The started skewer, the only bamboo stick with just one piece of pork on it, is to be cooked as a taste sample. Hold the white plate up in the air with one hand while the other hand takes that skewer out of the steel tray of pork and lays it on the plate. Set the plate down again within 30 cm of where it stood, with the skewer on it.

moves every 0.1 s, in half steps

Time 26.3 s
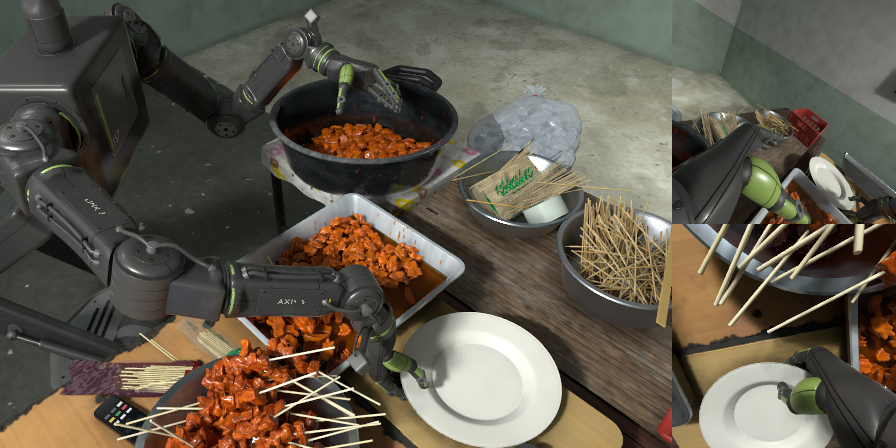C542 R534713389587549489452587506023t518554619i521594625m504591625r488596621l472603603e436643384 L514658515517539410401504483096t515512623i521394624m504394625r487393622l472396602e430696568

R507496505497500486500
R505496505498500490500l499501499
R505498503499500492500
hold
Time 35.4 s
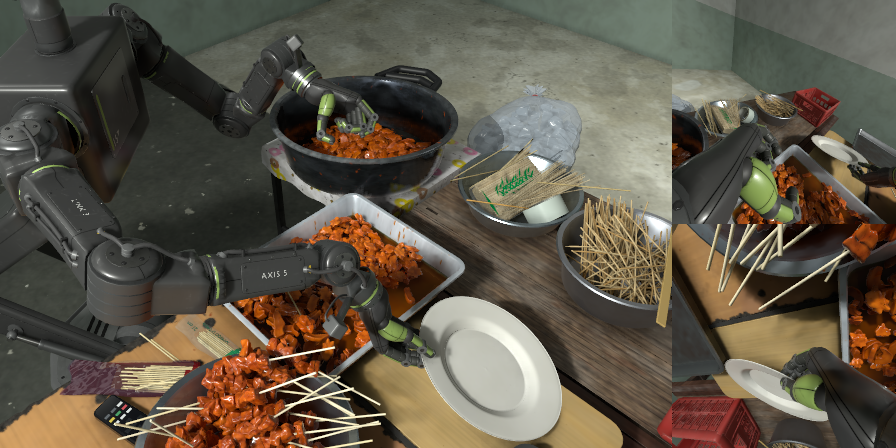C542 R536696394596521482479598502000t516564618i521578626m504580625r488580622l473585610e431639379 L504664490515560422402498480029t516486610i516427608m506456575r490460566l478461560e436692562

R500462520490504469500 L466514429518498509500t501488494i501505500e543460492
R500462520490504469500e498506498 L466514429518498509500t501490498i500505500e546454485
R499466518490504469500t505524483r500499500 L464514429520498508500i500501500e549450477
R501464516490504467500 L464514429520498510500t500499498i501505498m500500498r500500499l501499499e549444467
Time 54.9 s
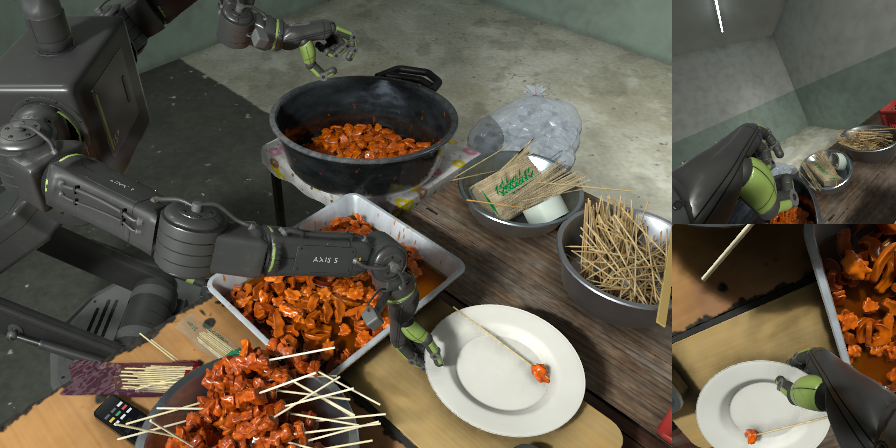C542 R543712401583547471455588515018t525560618i520593625m504592627r489595622l475597606e448640399 L502640522560579493425554463013t517473606i518433608m506457574r490460566l478460559e445605591

Rt492493503i500510498m499498499r499500500l499510495
Rt494490504i501499501r499498500l497507497
Rt497492502i503494502m500498500l497502499
Ri504491502l498499501
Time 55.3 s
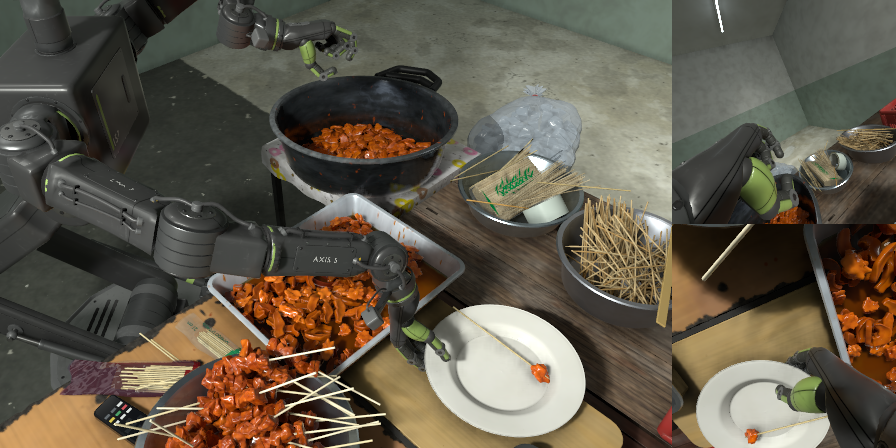C542 R543712401583547471455588515030t517549623i521597625m503591626r487596622l473605602e448640399 L502641522560579493425554463013t517473606i518433608m506457574r490460566l478460559e445605591

Rt499496501i502493502
Rt499494501i499499500
Rt499494501i497503499
Ri496505498
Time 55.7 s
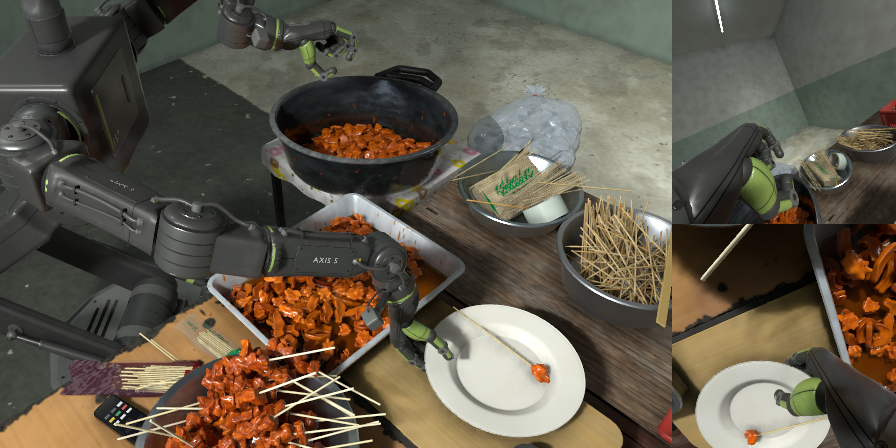C542 R543713401583547471455588515034t516543624i521593626m504591625r487595622l472604602e448640399 L502641522560579493425554463013t517473606i518433608m506457574r490460566l478460559e445605591

Rt499497501i498503499
Rt500497501i500501500
R498500498t500497501i502499501
R498502498t500497500
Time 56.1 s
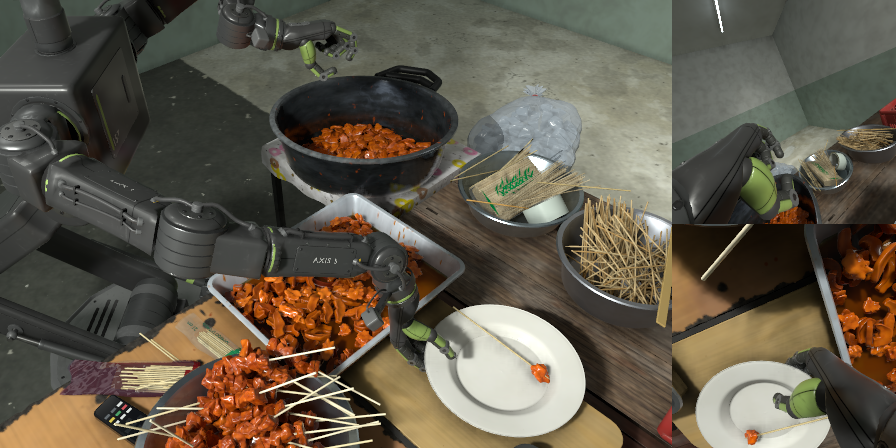C542 R543713401583547471455588515040t515538625i521595626m504591625r487595622l472604602e448641399 L502641522560579493425554463013t517473606i518433608m506457574r490460566l478460559e445605591

R498502498i501499500
hold
Rm501501500
hold
R498498498500500502500m501503499 Lt499508501i498492500
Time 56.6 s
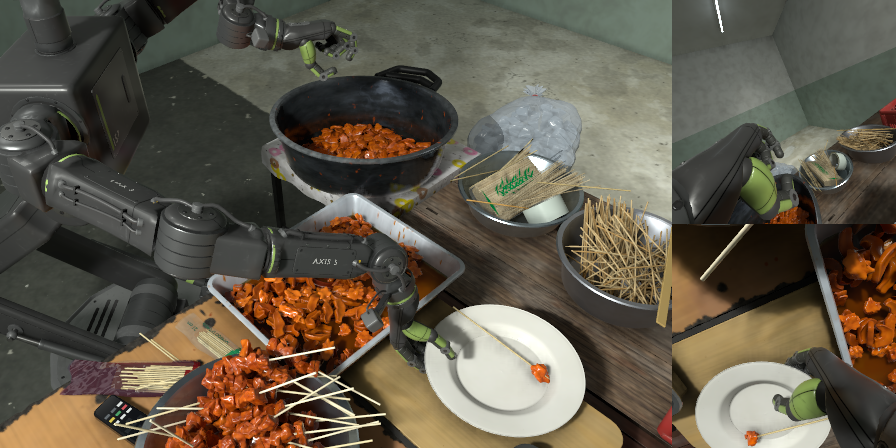C542 R543713401583548471455588515041t515537624i521594625m504590625r487595622l472604602e448641399 L502640522560579493425554463014t517473606i518432608m506457574r490460566l478460559e445605591

R495496493503500506500 Lt498514507i497482510
R489494486506502509500m500504499 Lt499519515i498473517
R483496477506502513500 Lt499527516i500472514
R480496471507502517500m499500501 Lt499525509i501483505
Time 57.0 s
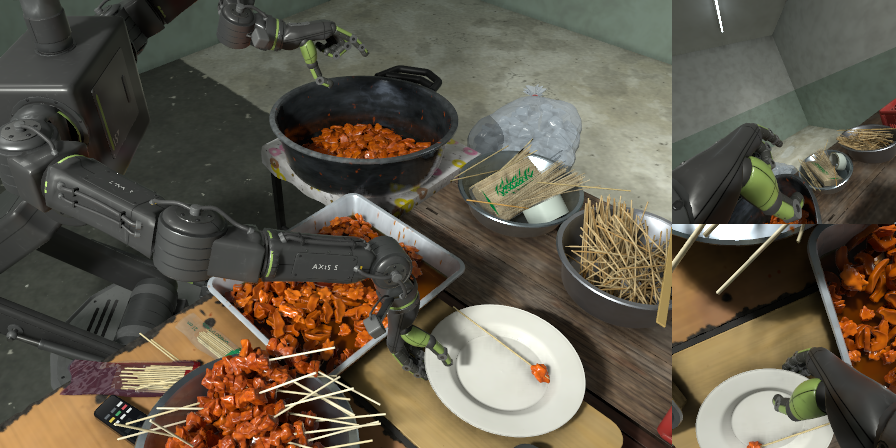C542 R540713397578556473448583519043t515537624i521595625m504594624r487595622l472604602e448641399 L502641522560579493425554463057t516499624i515399625m506457574r490460566l478460559e445605591

R479498465508502521500m499498501 Lt500517502i500492499
R479498465510502521500m500497501 Lt500507499i500497499
R481498473507502517500m500498500 Lt500504499
R484490479506502511500
